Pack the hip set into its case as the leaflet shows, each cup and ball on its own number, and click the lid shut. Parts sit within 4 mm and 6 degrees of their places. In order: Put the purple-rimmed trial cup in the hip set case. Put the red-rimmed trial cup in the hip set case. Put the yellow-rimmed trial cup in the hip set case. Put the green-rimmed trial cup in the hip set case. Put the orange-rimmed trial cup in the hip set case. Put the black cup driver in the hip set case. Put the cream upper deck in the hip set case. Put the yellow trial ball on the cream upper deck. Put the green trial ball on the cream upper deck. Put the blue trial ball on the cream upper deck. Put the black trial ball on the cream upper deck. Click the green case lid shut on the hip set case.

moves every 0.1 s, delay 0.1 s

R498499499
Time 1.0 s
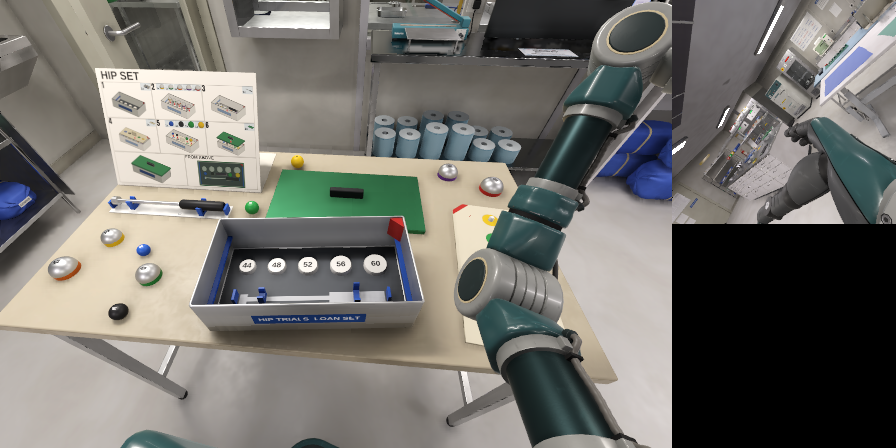C548 R628520309598495480480496402096t515488623i521606624m504606625r487607622l472604602e555585296

Rm500498500
Ri498500500m500481499r500489501l500498501
Ri496500500m500456485r500458494l502476507
Ri495500500m502444462r502436467l506446496
Rm502457456r503448447l507438468
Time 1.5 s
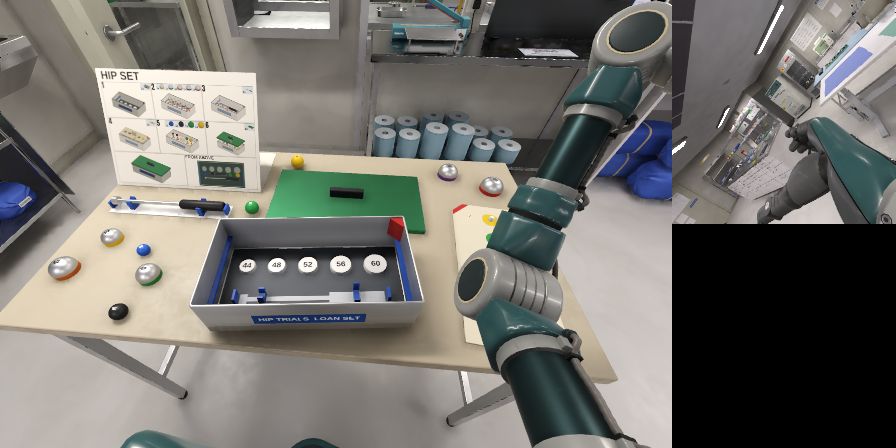C548 R628520309598495480480496402087t515488623i518605624m504574618r487579621l473591608e555585296

Ri498500500m502481468r502476454l504461454
Rm501495486r501496475l502487462
Rm500499494r500500493l500501483
Rm500500495
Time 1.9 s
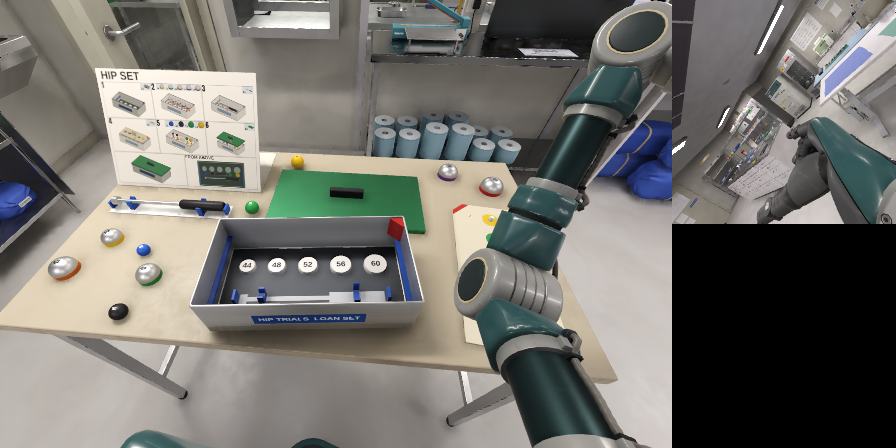C548 R628520309598495480480496402072t515488623i516605624m506543579r490540569l478539563e555585296

Rr500500498l501500498 B503501500
B512503500
B524507500
B535510499
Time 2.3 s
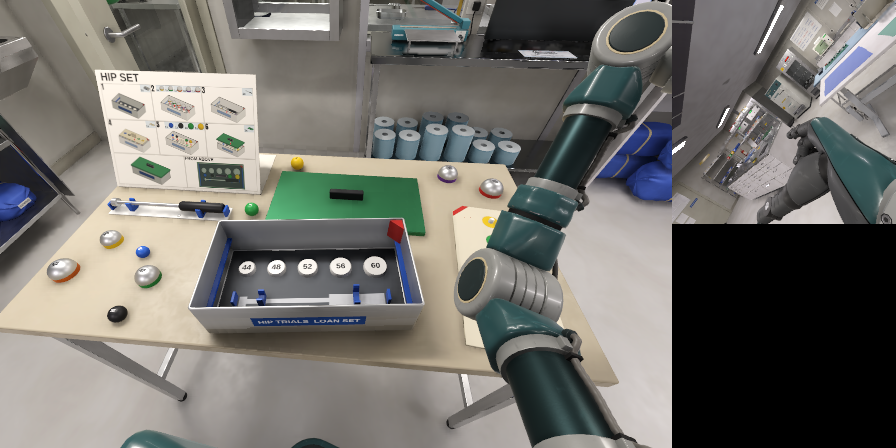C548 R628520309598495480480496402072t515488623i516605624m506544574r490540566l479539560e555585296

B541511499
B543511499
B541511500
B535510499
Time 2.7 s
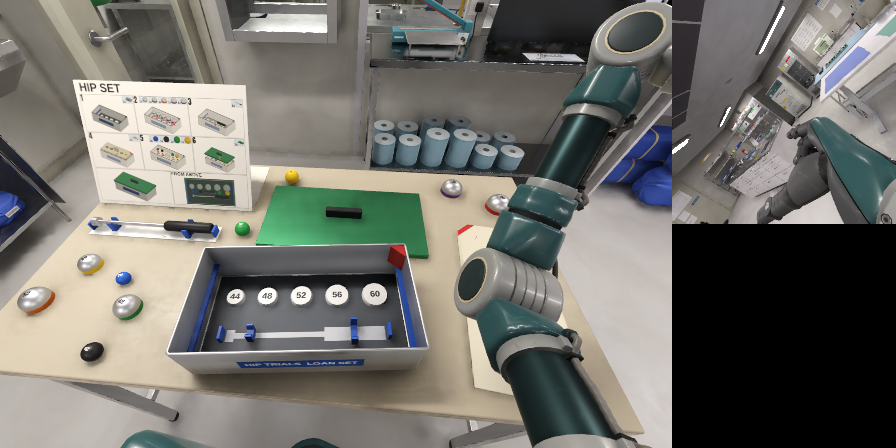C548 R628521309598495480480496402072t515488623i516605624m506544574r490540566l479539560e554585293

B525507499
B513504499
hold
hold
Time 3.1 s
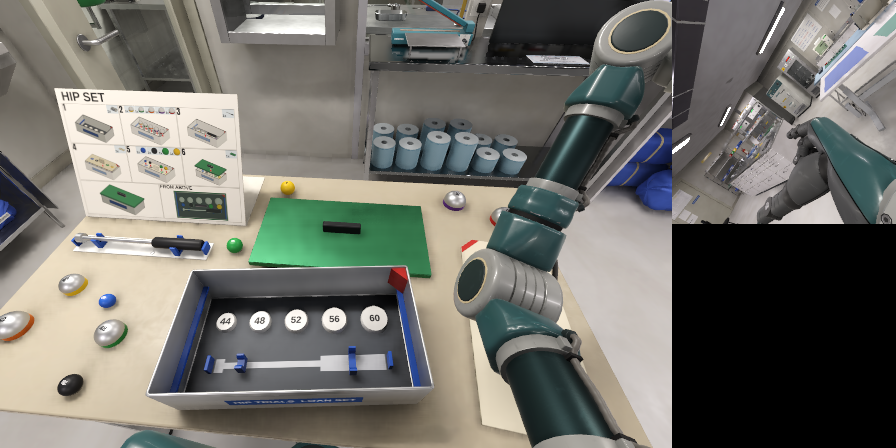C548 R627520308598495480480496402072t515488623i516605624m506544574r490540566l479539560e554585295

hold
hold
hold
hold
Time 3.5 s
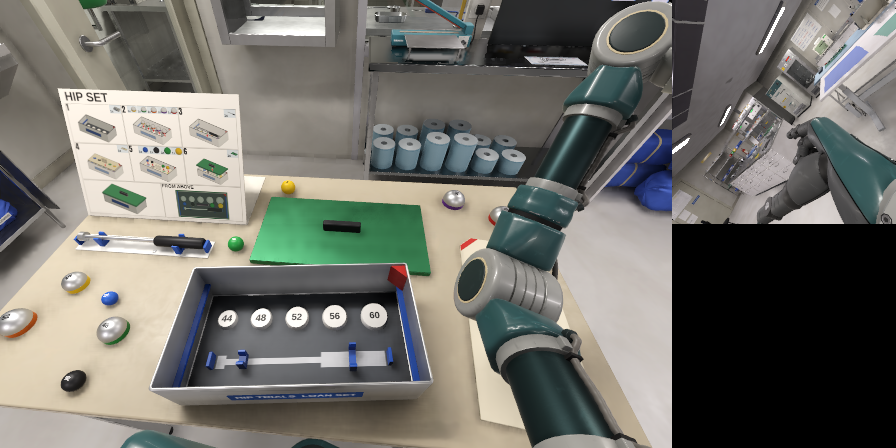C548 R628520309598495480480496402072t515488623i516605624m506544574r490540566l479539560e555585296

hold
hold
hold
R498497499499500498500
R498493497498501495500
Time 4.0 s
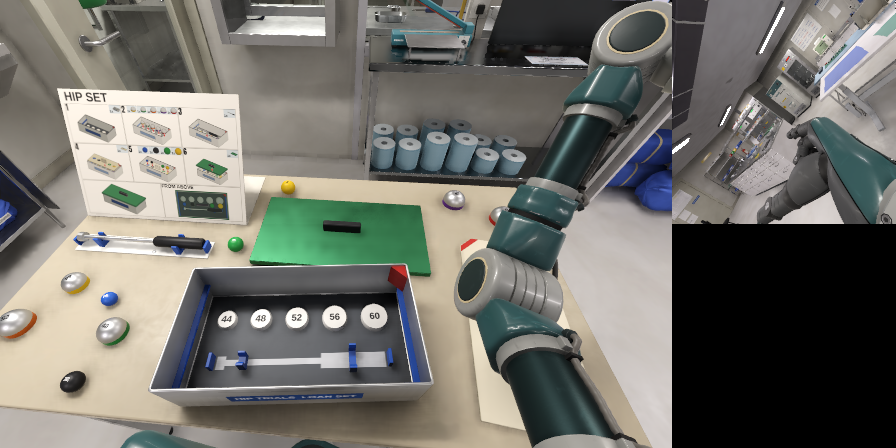C548 R628520309598495480480496402072t515488623i516605624m506544574r490540566l479539560e555585296

R498487495496502492500
R497482495495502489500
R495478495493502486500e518507492
R491475495491503483500e523510489
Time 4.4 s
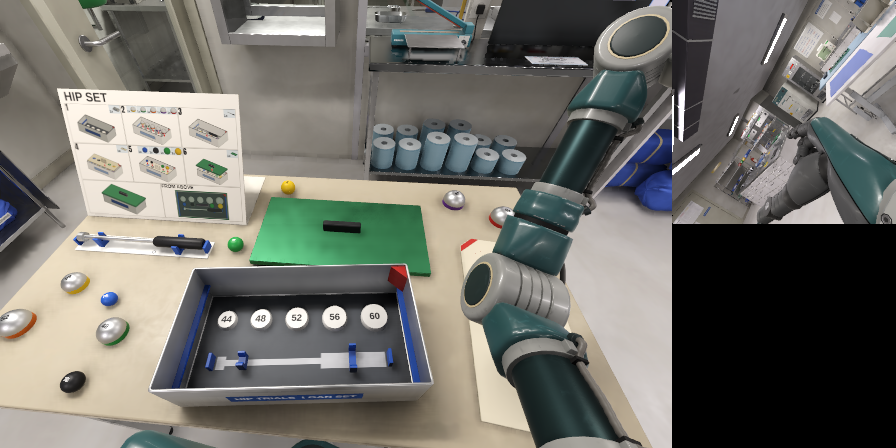C548 R627515307596484478477493403072t515488623i516605624m506544574r490540566l479539560e558586295

R487473497488504480500e526511487
R483471500486504478500e527512484
R477471505483504475500e530513481
R470474511480504473500e532514477
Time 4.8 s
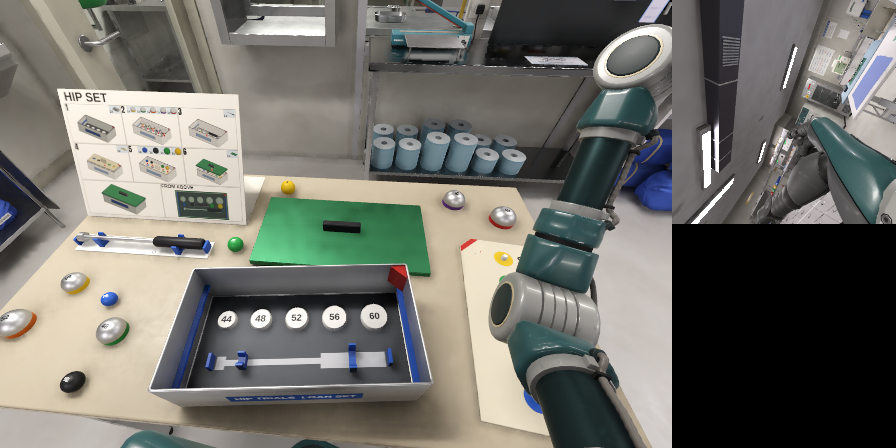C548 R622503307587455479469485406072t515488623i516605624m506544574r490540566l479539560e568591290

R464481518477504472500e534514473
R458489526475504471500e535513469
R453501534472504469500e537511465
R450516541468504469500e537510461
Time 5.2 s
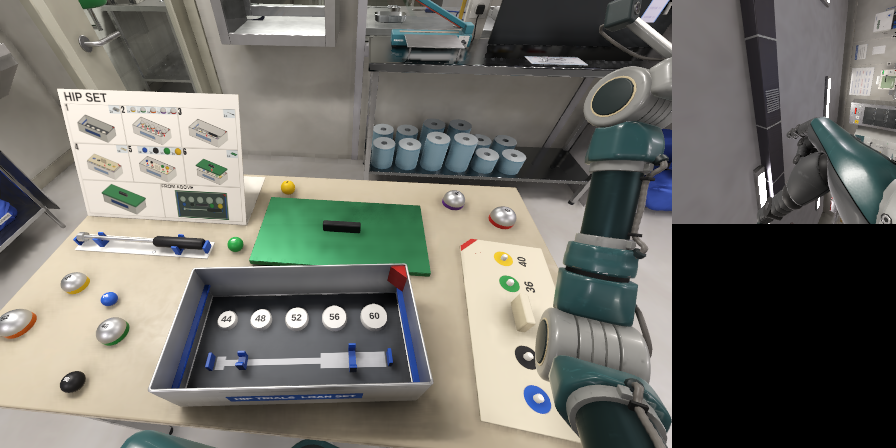C548 R607493315560420495455471416072t515488623i516605624m506544574r490540566l479539560e581597279

R449534548464504469500e537508457
R452553560459502471500e533506458
R464562571455499478500e521504470
R479562576454497489500e509503485
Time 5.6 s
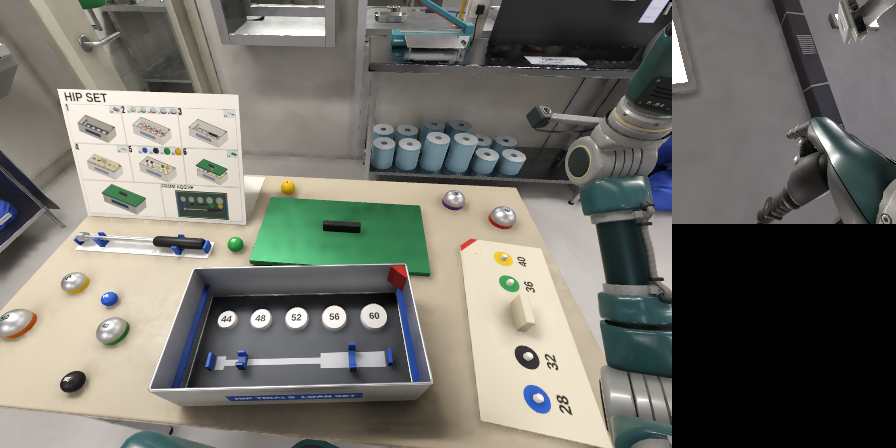C548 R585506338523411539435457438072t515488623i516605624m506544574r490540566l479539560e596600263

R490557575455495499500e502500496
R497553571457494506500e498497505
R501548567458493513500e496494512
R502548562459494517500e494492516
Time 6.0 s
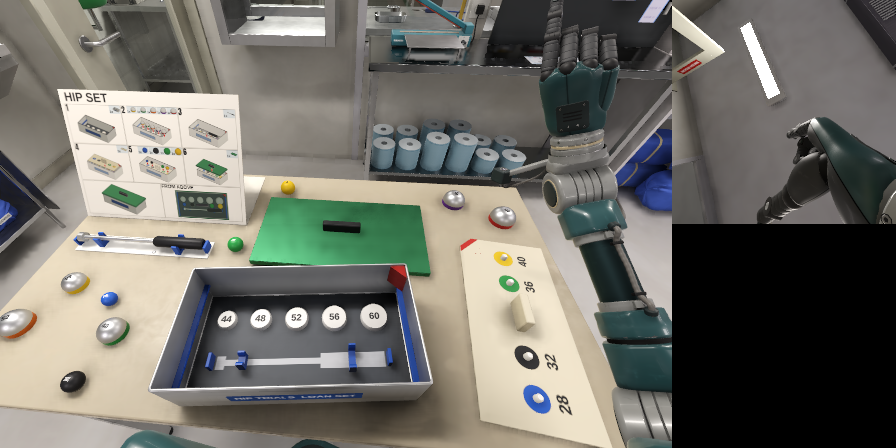C548 R579533371513451586435430470072t515488623i516605624m506544574r490540566l479539560e597601260

R501549555460496519500e493491518
R500551547461498521500
R499553539463500522500
R499554531464502522500
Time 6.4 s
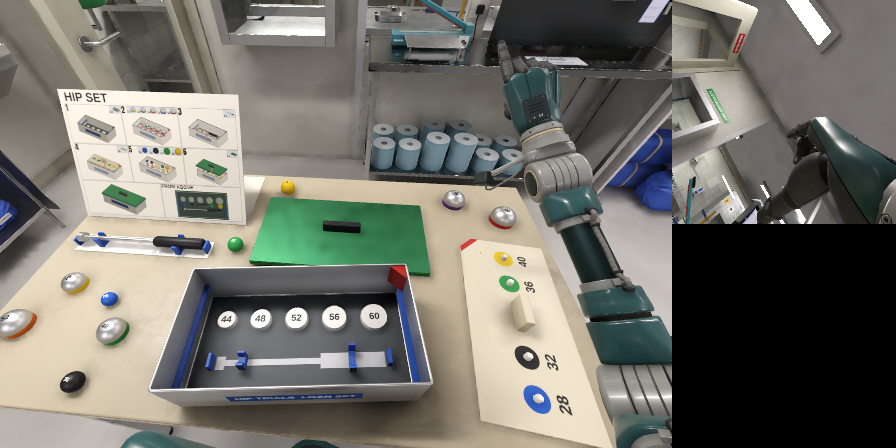C548 R580557395512510599457411514072t515488623i516605624m506544574r490540566l479539560e594598267

R498554523465503521500e493488517
R498550515467505521500e495486516
R498547508469508519500e494487515
R497544503470510517500e492488514
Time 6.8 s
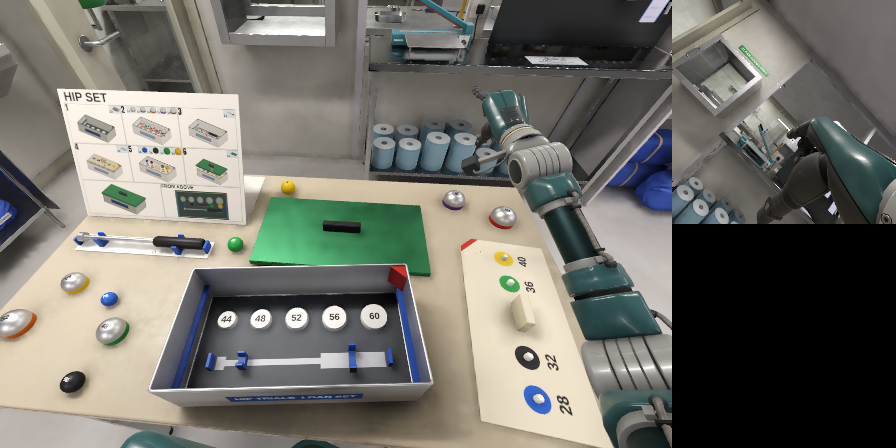C548 R581582405505559580486421559072t515488623i516605624m506544574r490540566l479539560e591594273

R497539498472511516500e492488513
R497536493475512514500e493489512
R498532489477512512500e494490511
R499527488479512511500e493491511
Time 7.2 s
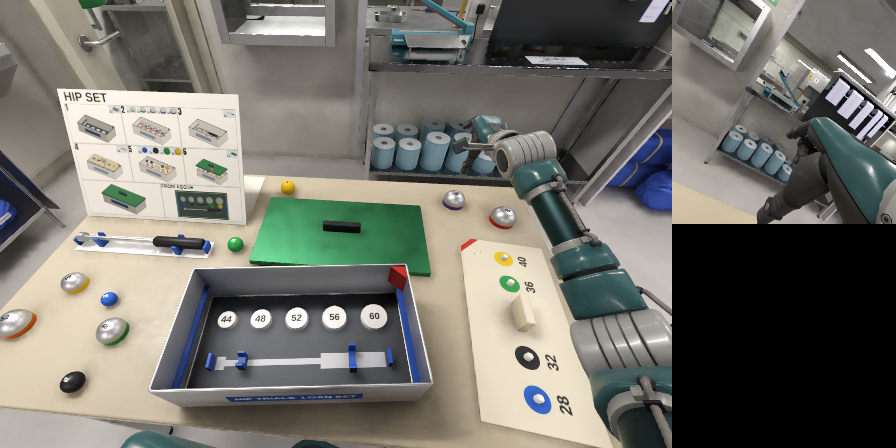C548 R580601404498587550513451586072t515488623i516605624m506544574r490540566l479539560e588590278

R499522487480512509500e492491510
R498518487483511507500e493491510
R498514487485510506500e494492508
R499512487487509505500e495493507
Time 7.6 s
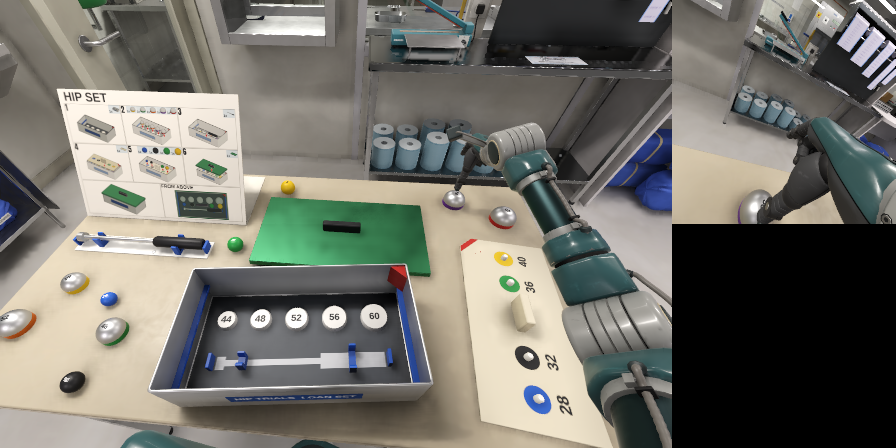C548 R580612398491597525534480592072t515488623i516605624m506544574r490540566l479539560e586586282

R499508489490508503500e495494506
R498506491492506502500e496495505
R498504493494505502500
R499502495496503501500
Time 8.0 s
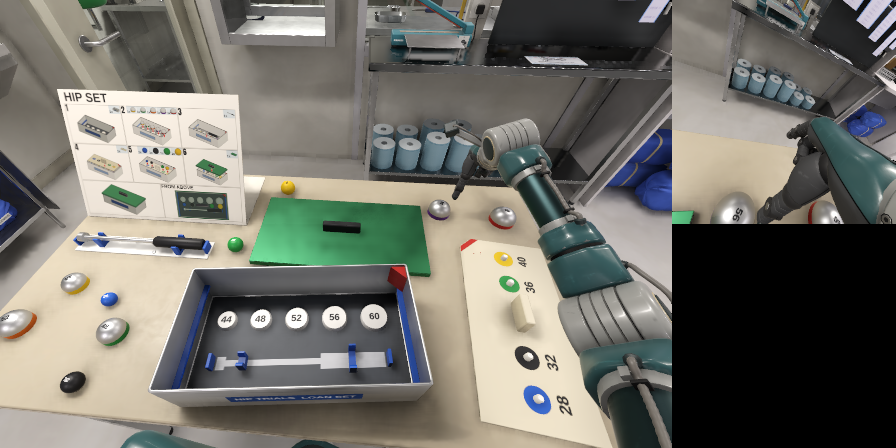C548 R580616393488599511546496589072t515488623i516605624m506544574r490540566l479539560e584584284

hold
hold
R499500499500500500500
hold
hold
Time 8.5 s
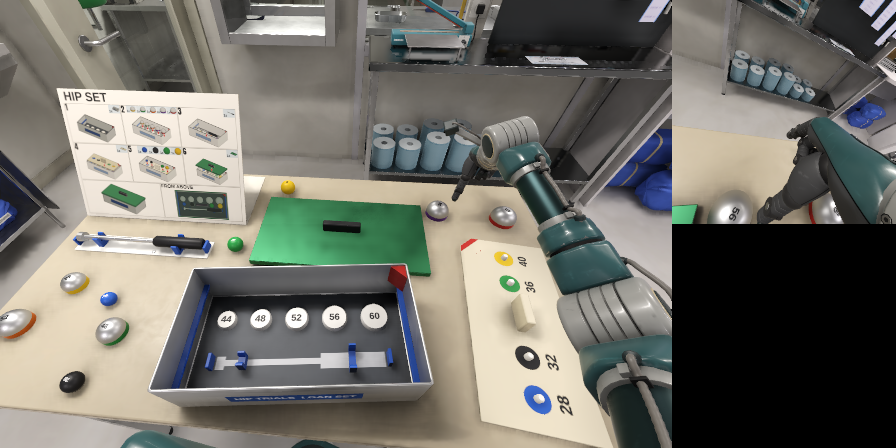C548 R580617392487599507548500588072t515488623i516605624m506544574r490540566l479539560e584584284

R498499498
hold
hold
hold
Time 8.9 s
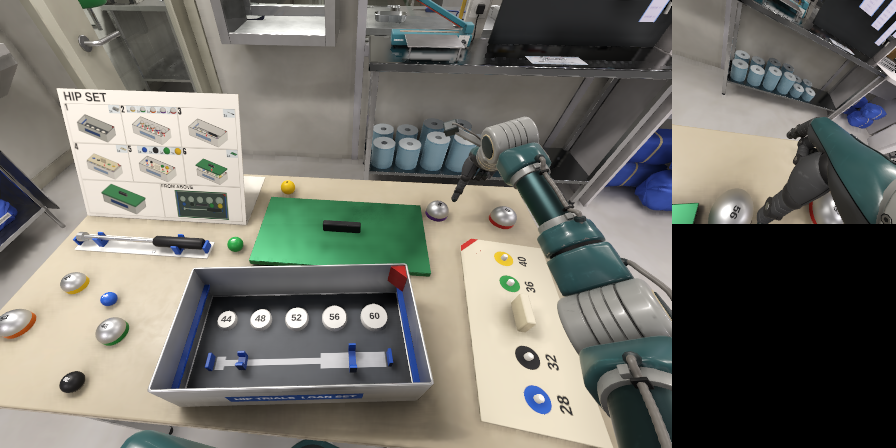C548 R579617391487599507548500588072t515488623i516605624m506544574r490540566l479539560e584584284

R489498492500503500500t500503501i500497501
R478496484500507500500t500509501i499492501
R471497479500509500500t500511501i499489501
R471500480500510500500t500512500i500488500
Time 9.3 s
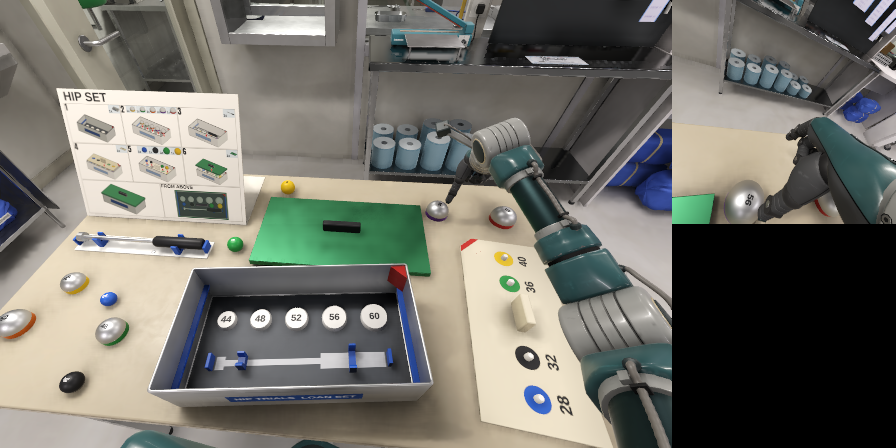C548 R574616387487599508554500584063t515493624i515599625m506544574r490540566l479539560e585586282

R476506484499508500500t500503501i500496501
R483510489499506500500t500517501i501483501m500500498r500501498l500500498
R491508493t500504500i500496500m501500500r500501500l500500499
R496502497t500514500i500486500m500500499r500501499
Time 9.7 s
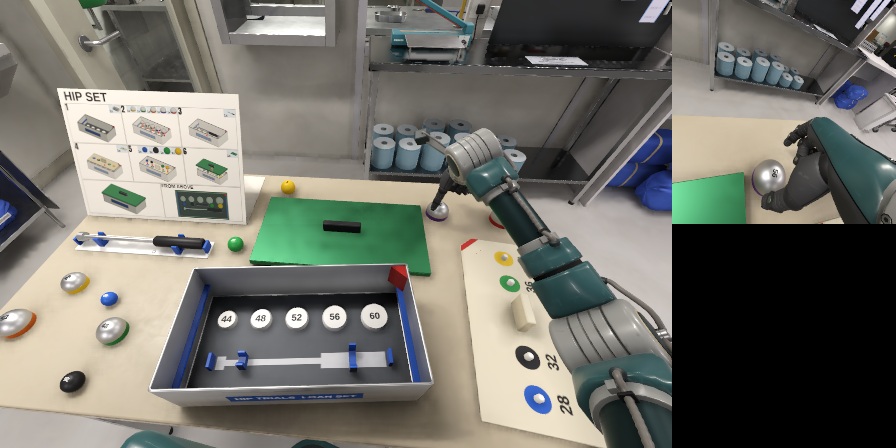C548 R566619381488599509563500578043t515506626i515585626m506544573r490540565l479539559e584591280

Rt500494499i500506499m500500501r500500501l500500501
Rt500496499
Ri500507499
hold
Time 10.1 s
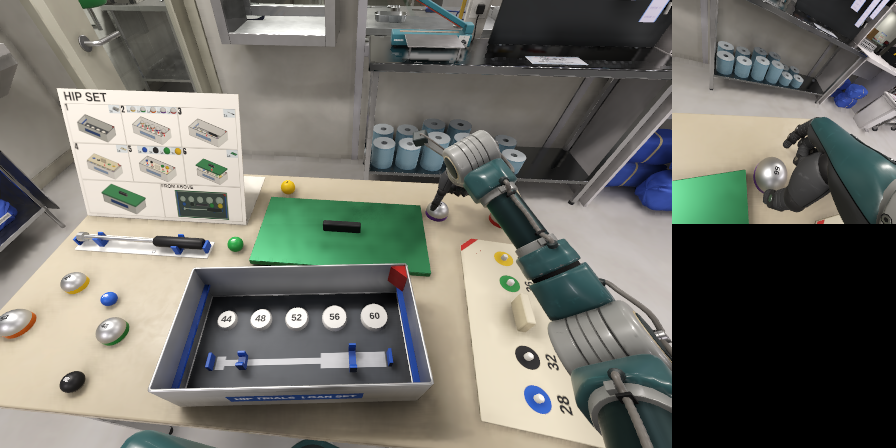C548 R565619381488599509563500578045t515506625i515587625m506544574r490540566l479539560e584592280

hold
R499499500
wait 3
R499510497
R499521496500500499500
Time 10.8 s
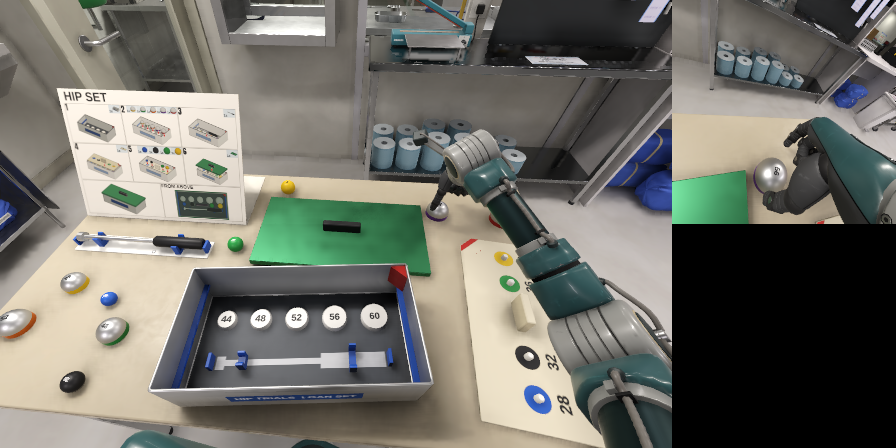C548 R565619381488599509563500578046t515505624i515588625m506544574r490540566l479539560e584591280

R500524496
R500518498
R499511499
hold
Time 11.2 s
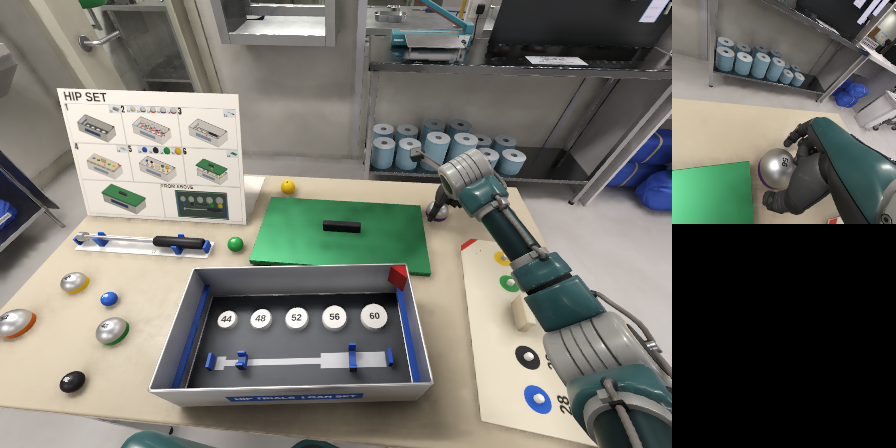C548 R566628380489599509563500578046t515505624i515588625m506544574r490540566l479539560e583595278

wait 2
Rt500507500i500494500
hold
Ri500494500
Rt500505500i500494500
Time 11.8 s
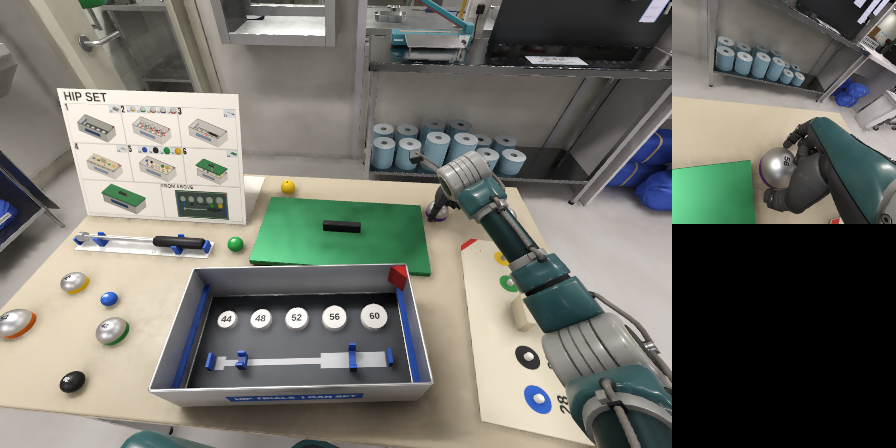C548 R566629380489599509563500578039t515509624i515584625m506544574r490540566l479539560e583596278

Ri500495500
Rt500503500i500495500
Rt500503500
Rt501511499i501488499m500500498r500500498l500500498
Rt501520497i502481497m500500497r500500497l501500497
Rt501522496i502479496m500500497
R499499499t501523496i502478496m500500497r500500497l501501497
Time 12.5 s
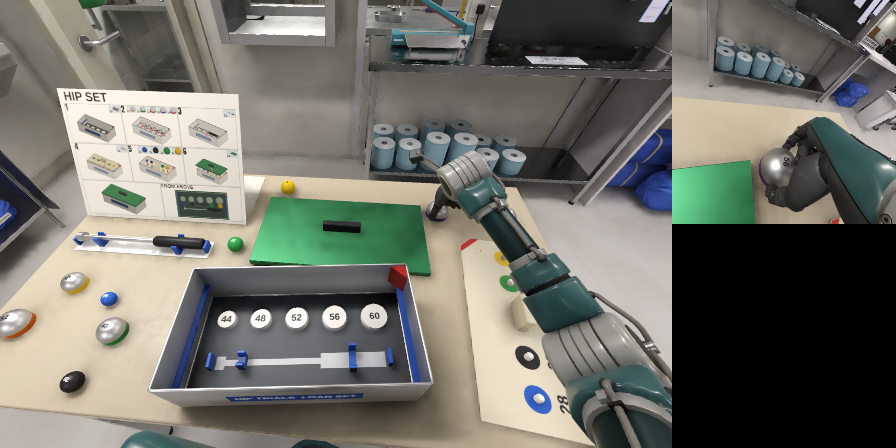C548 R566629380489599509563500578033t515514624i515578625m506544573r490540564l479539558e583596278

R499497499m500500497r500500497e502496501
R499492500m500500497l500500498
R499484500m500500497r500500497l500500498
R499480499
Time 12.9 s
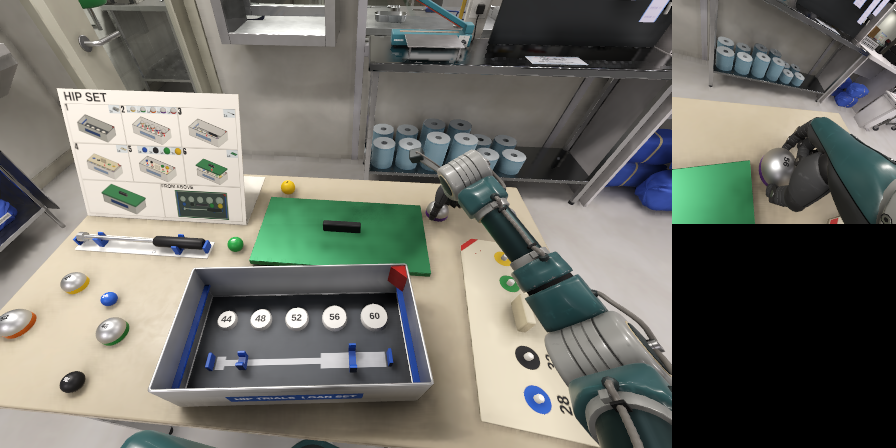C548 R566628380489599509563500578032t515514624i515578625m506544569r490540561l479540555e584595278

R499480499t502523496m500500497r500501497l500501498
R499485500
Rm500500497r500501498l500501498
R499498499
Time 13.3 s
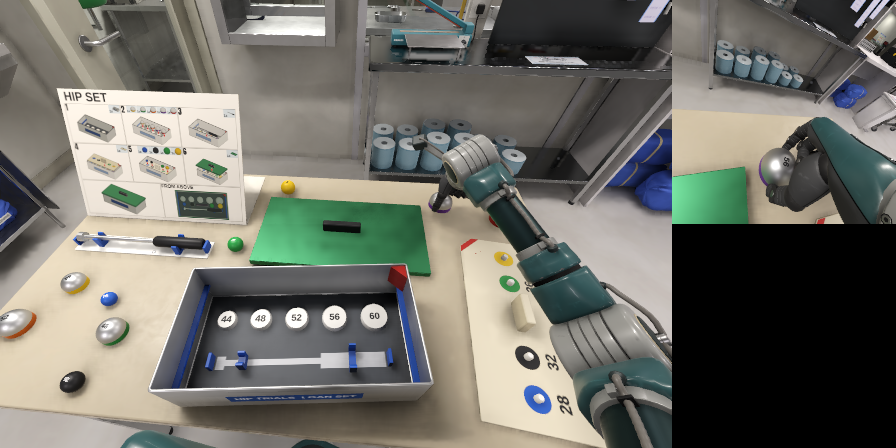C548 R566620380489599509563500578032t515514624i515578625m506544566r490541558l479540553e585592280

hold
Rm500501499r499501499l500501499
R499498499
R499493499e500493500
R499486500r500502499e500486500
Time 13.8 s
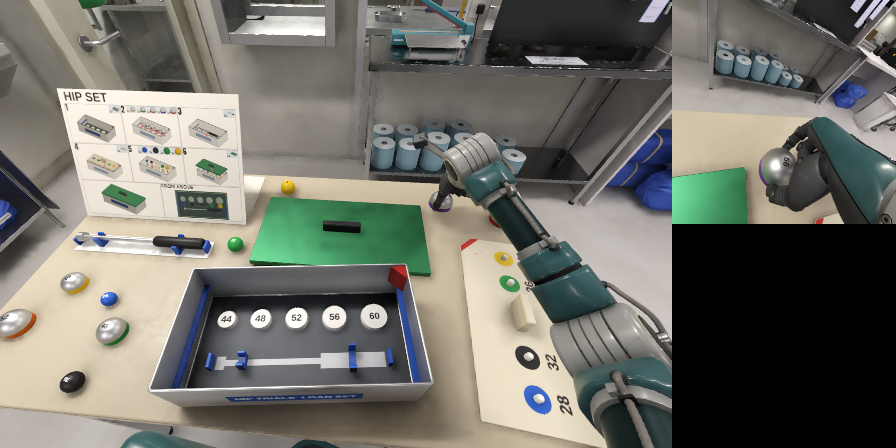C548 R566620380489599509563500578032t515514624i515578625m506545563r490542556l478542551e585592280

R498480500e500480501
R498476499e500479501
R499475499e500479501
R499478499e499480501
